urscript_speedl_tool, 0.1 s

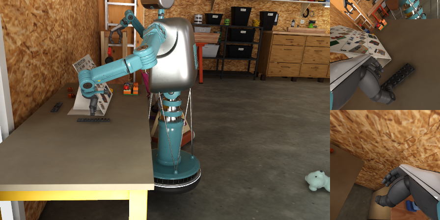R -366 187 2207, 0 100 0, -97 0 25, 40, tips 15 19 124, 21 74 125, 4 74 125. L -329 468 1326, 0 100 0, 11 0 -99, 26, tips 16 -18 106, 17 -75 107, 6 -44 75. Base. Camera 1223, 1 31 95, 100 -5 0

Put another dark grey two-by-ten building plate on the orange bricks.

speedl(in_tool([0.000, 0.000, 0.000, 0.00, 0.00, 0.00]), a=5) # right
rq_move(148) # right
set_thumb([0.000, 0.000, 0.000]) # right
set_index([0.000, 0.000, 0.000]) # right
set_middle([0.000, 0.000, 0.000]) # right
speedl(in_tool([0.002, -0.001, 0.091, 0.00, 0.00, 0.00]), a=5) # left
rq_move(184) # left
set_thumb([0.000, 0.000, 0.000]) # left
set_index([0.000, 0.000, 0.000]) # left
set_middle([0.000, 0.000, 0.000]) # left
set_base([0.000, 0.000, 0.00])
